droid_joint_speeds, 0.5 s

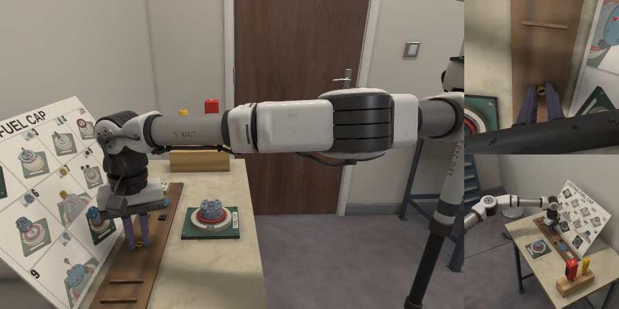R joints -37 96 104 55 77 83 -130, 897 124 23, -1 1 -100, 92 40 0, 15. Torso joints 622. Camera 681 565 385, 6 -93 -37, -100 -6 -1

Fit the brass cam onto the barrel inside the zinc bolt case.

[-0.01, 0.08, -0.04, 0.03, -0.04, 0.07, 0.05, 0.89, 0.000]
